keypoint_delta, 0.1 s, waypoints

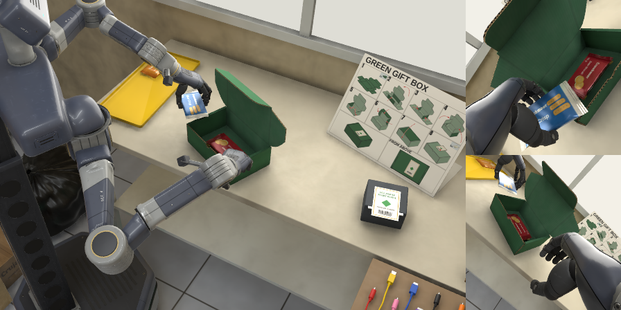R 11 1098 1014, 6 98 20, 31 -21 93, 47, tips 15 16 124, 21 78 125, 4 78 125, -13 78 121, -28 80 109. L -116 1127 1368, -1 100 0, -97 -1 -25, 67, tips 15 -7 124, 21 -90 125, 4 -90 125, -13 -90 121, -27 -84 111. Base. Camera 1263, 1 71 71, 100 -2 0

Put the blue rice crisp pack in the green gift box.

R499499501503499503500502495t500501500i500500500m501500500r500500500l500499500 L556504450519501491482500510t500485499i500508500m500506500r500502500l499496498 B500500500
